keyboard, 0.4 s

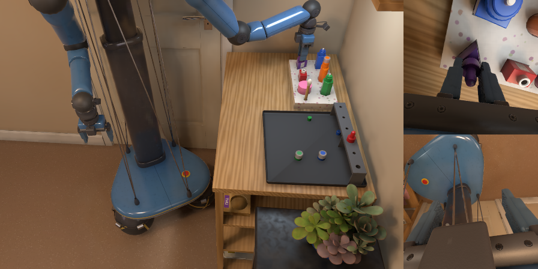R -475 1014 967, -4 99 13, -100 -3 -6, 94. L 419 907 1345, 0 100 0, 3 0 -100, 27. Base. Camera 1821, -3 72 69, 100 5 0

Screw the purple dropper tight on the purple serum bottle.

L> f1 e18 x8
